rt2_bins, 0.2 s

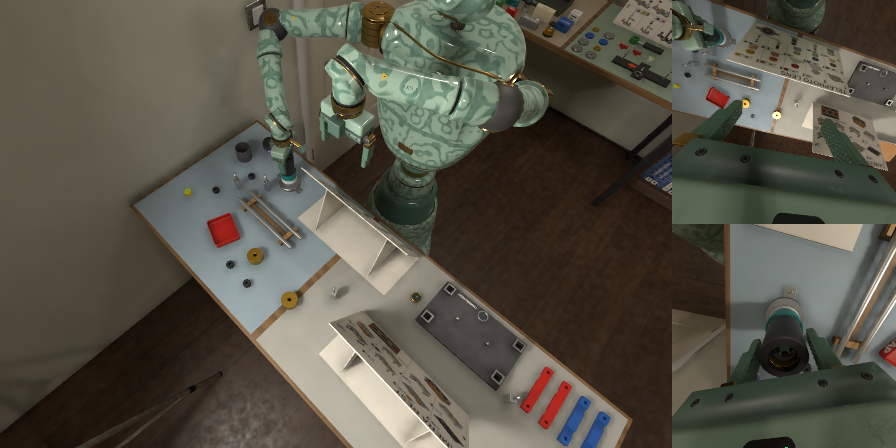R 400 -320 900, -1 1 -100, 93 38 -1, 61. L 475 -3 1294, 0 0 -100, 0 100 0, 110. Base. Camera 923 337 1941, -38 -30 -87, -65 76 2

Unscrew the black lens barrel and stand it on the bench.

0 128 128 128 128 128 60 114 128 128 128 128 128 128 0 128 128 128
